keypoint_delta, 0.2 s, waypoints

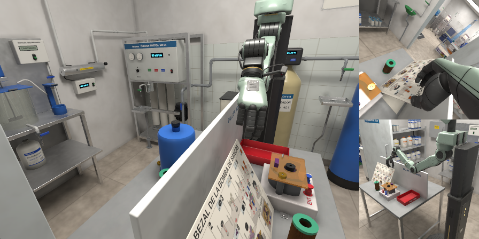R 216 261 511, -5 100 6, -29 5 -96, 38, tips 19 27 149, 31 84 150, 8 84 150, -13 49 80. Base. Camera 576, -2 38 92, 100 5 0

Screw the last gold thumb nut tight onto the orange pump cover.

R467466518501501503493500496t500501500i500500500m500500500r500500500 B500500500
